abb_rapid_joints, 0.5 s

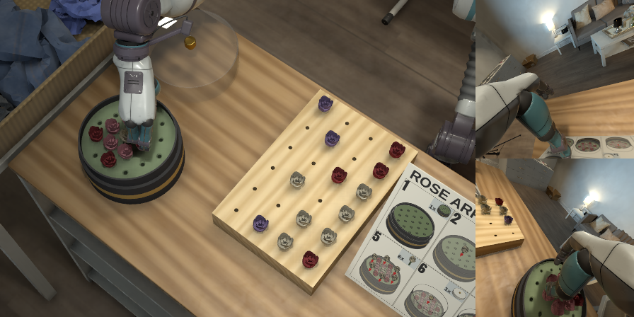R joints 7 80 53 88 93 -78 -21, 599 -752 160, 1 -1 -100, 98 21 1, 29, tips 22 24 153, 22 92 155, 9 54 92. L joints 116 8 -42 89 36 -115 47, 831 -53 295, 0 0 -100, -100 0 0, 119, tips 21 13 152, 30 -130 154, 6 -130 154. Torso joints 282. Camera 1224 -335 1441, -43 -16 -89, -30 95 -3
T_ROB_R: MoveAbsJ [6.6,80.5,53.4,88.3,93.3,-77.8,-21.3], vmax, fine, tool0;
T_ROB_R: g_MoveTo 28.6;
T_ROB_R: Set_thumb [21.7,24.0,152.9];
T_ROB_R: Set_index [21.9,91.9,154.7];
T_ROB_R: Set_middle [8.9,54.1,92.4];
T_ROB_L: MoveAbsJ [115.8,7.9,-41.9,88.8,35.7,-115.0,46.7], vmax, fine, tool0;
T_ROB_L: g_MoveTo 119.0;
T_ROB_L: Set_thumb [21.4,13.5,151.9];
T_ROB_L: Set_index [29.9,-129.6,153.6];
T_ROB_L: Set_middle [5.8,-130.1,154.5];
Set_torso [282.2];

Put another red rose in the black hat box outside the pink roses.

T_ROB_R: MoveAbsJ [7.0,75.7,54.2,109.0,85.8,-79.6,-1.1], vmax, fine, tool0;
T_ROB_R: g_MoveTo 28.8;
T_ROB_R: Set_thumb [21.7,24.0,153.0];
T_ROB_R: Set_index [21.9,91.7,154.7];
T_ROB_R: Set_middle [8.9,53.9,92.1];
T_ROB_L: MoveAbsJ [115.7,7.9,-41.9,88.9,35.7,-115.0,46.7], vmax, fine, tool0;
